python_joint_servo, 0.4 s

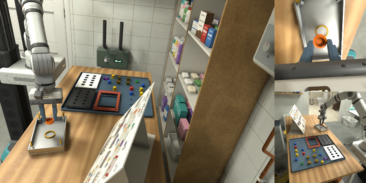R joints 63 39 87 -1 49 14, 339 -557 89, 2 -9 -100, -97 -25 0, 31. Torso joints 485. Base. Camera 642 -1196 614, 4 86 -50, 99 1 10
arm.servo_j([1.100, 0.688, 1.516, -0.023, 0.849, 0.237])
arm.gripper.move(0.031)
torso.move(0.485)
base.move(0.000, 0.000, 0.000)

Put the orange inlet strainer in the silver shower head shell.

arm.servo_j([1.111, 0.691, 1.518, -0.026, 0.844, 0.233])
arm.gripper.move(0.028)
